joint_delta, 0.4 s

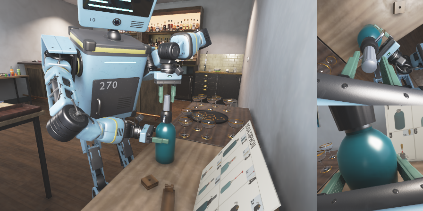R joints 79 13 -122 109 -47 -72 110, 383 99 125, 75 65 -7, 66 -75 0, 93. L joints 138 29 -109 120 -71 75 59, 379 92 304, -1 0 -100, -43 -90 0, 44. Torso joints 456. Base. Camera 917 -438 480, -72 64 -26, 66 75 2

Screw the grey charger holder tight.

R499501499499497500502491 L548480445498534455968500
